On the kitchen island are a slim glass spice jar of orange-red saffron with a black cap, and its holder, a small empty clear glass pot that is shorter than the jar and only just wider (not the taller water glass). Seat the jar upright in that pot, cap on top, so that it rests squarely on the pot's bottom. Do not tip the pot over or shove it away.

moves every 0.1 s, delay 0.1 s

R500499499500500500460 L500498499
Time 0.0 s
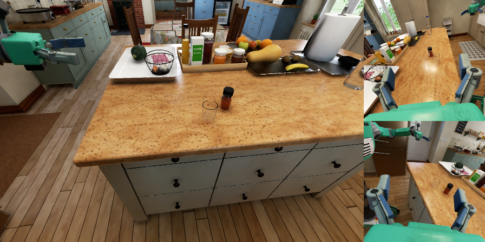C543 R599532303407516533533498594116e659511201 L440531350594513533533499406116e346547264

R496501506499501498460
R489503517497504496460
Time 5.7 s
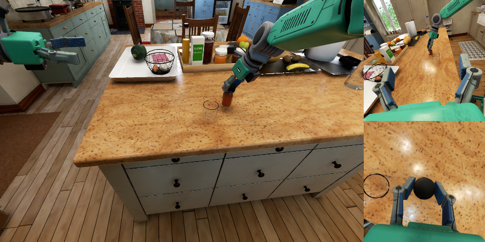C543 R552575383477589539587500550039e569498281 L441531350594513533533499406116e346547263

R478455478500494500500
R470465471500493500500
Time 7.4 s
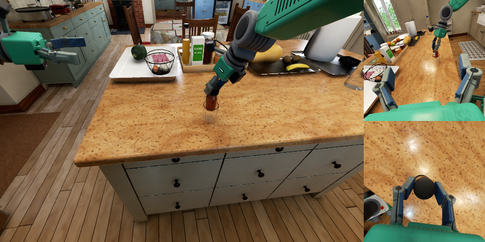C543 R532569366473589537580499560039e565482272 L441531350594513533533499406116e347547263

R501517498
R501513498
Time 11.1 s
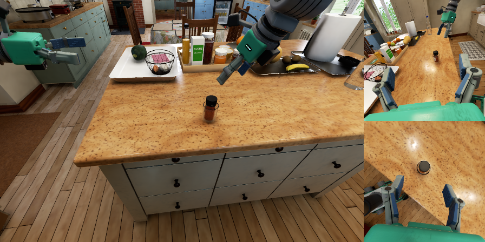C543 R541549353473589537580499560080e573466256 L441531350594513533533499406116e347547264

hold
hold
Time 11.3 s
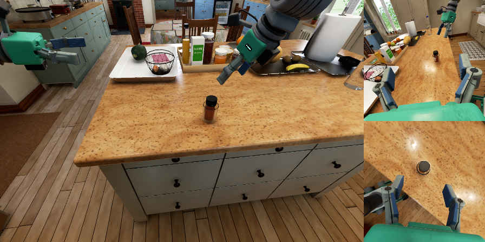C543 R541549353473589537580499560080e573466256 L441531350594513533533499406116e347547264

done
